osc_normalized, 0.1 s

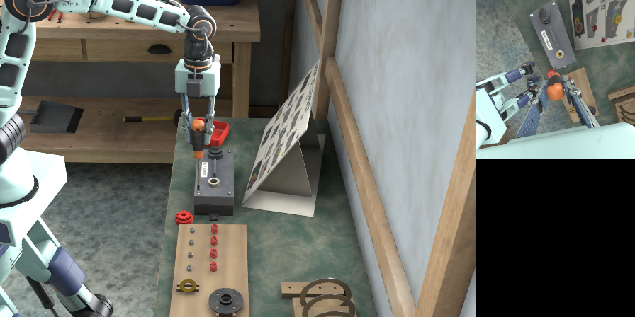R 445 197 246, -1 -1 -100, 100 8 -1, 32. Base. Camera 799 -1054 1051, -16 81 -56, 98 22 3

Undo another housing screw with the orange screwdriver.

[0.000, 0.005, 0.001, -0.003, 0.001, -0.337, 1.00, 0.000, 0.000, 0.000]
